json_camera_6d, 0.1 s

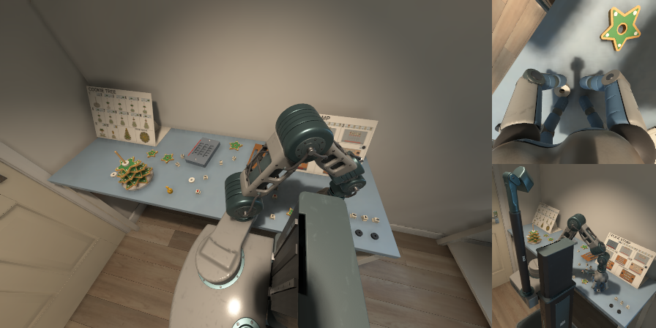R 325 214 718, 0 65 76, 21 -74 63, 39, tips 0 -32 157, 27 0 155, 0 26 155, -29 0 155. Base. Head -78 50. Camera 703, 0 -64 -77
{"arm": {"position": [0.325, 0.214, 0.718], "rotation": [-0.977, -0.162, 0.138, 0.213, -0.744, 0.633], "gripper": 0.039, "thumb": [0.000, -0.032, 0.157], "index": [0.027, 0.000, 0.155], "middle": [0.000, 0.026, 0.155], "ring": [-0.029, 0.000, 0.155]}, "base": [0.000, 0.000, 0.000], "head": [-1.360, 0.872]}

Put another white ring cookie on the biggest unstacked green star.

{"arm": {"position": [0.324, 0.207, 0.713], "rotation": [-0.979, -0.156, 0.132, 0.205, -0.746, 0.634], "gripper": 0.037, "thumb": [0.000, -0.030, 0.155], "index": [0.028, 0.000, 0.156], "middle": [0.000, 0.027, 0.156], "ring": [-0.026, 0.000, 0.154]}, "base": [0.000, 0.000, 0.000], "head": [-1.359, 0.872]}
